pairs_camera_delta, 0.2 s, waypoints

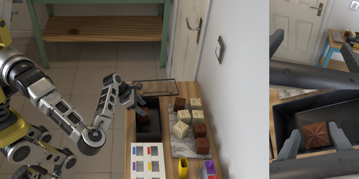R 37 84 1283, 62 56 55, 2 69 -72, 56. L -592 -421 1437, 99 0 11, 8 69 -72, 110. Base. Camera 1811, 0 -73 -68

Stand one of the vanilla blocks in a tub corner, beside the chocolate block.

R: position x=+25 y=-19 z=-22 rotation rx=-0.5 ry=-0.4 rz=-0.3 | L: position x=+0 y=+0 z=+0 | base forward=+0 left=+0 turn_left=+0.0
